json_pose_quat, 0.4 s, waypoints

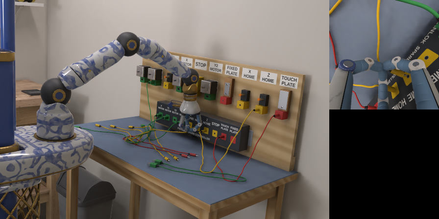R 641 -156 66, 10 0 -99, 99 -1 10, 0, tips 0 -10 131, 8 1 133, -6 1 134. Base. Camera -687 -1415 582, 66 72 -23, 74 -66 7
{"arm": {"position": [0.641, -0.156, 0.066], "rotation": [0.035, 0.711, 0.701, 0.037], "gripper": 0.000, "thumb": [0.000, -0.010, 0.131], "index": [0.008, 0.001, 0.133], "middle": [-0.006, 0.001, 0.134]}, "base": [0.000, 0.000, 0.000]}

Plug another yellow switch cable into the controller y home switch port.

{"arm": {"position": [0.648, -0.157, 0.064], "thumb": [0.000, -0.006, 0.128], "index": [-0.004, -0.002, 0.125], "middle": [0.006, -0.003, 0.125]}}
